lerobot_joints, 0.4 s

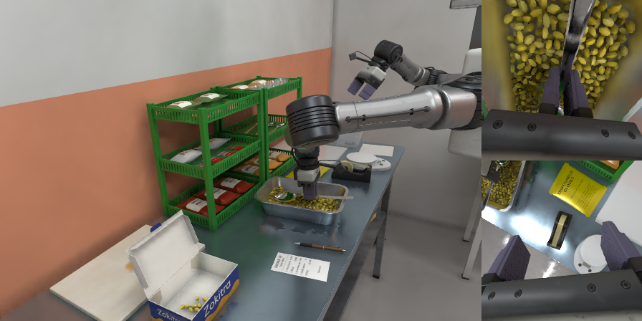R joints 79 25 -61 117 -106 85 27, 473 11 340, 31 49 -82, 86 -51 2, 94. L joints 94 70 -124 119 82 -62 78, 388 357 59, -5 -7 -100, -48 88 -4, 10. Torso joints 330. Camera -265 1092 566, 76 -54 -36, -59 -81 -5
{"right_j1.pos": 79.1, "right_j2.pos": 24.6, "right_j3.pos": -61.1, "right_j4.pos": 116.7, "right_j5.pos": -106.0, "right_j6.pos": 85.3, "right_j7.pos": 26.9, "right_grip.pos": 100, "left_j1.pos": 94.4, "left_j2.pos": 69.7, "left_j3.pos": -123.7, "left_j4.pos": 118.6, "left_j5.pos": 82.0, "left_j6.pos": -62.2, "left_j7.pos": 77.6, "left_grip.pos": 11, "t1.pos": 330.3}

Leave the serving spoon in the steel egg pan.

{"right_j1.pos": 79.1, "right_j2.pos": 24.6, "right_j3.pos": -61.1, "right_j4.pos": 116.7, "right_j5.pos": -106.0, "right_j6.pos": 85.3, "right_j7.pos": 26.9, "right_grip.pos": 100, "left_j1.pos": 94.3, "left_j2.pos": 69.6, "left_j3.pos": -123.7, "left_j4.pos": 118.5, "left_j5.pos": 82.1, "left_j6.pos": -62.2, "left_j7.pos": 77.5, "left_grip.pos": 38, "t1.pos": 330.3}
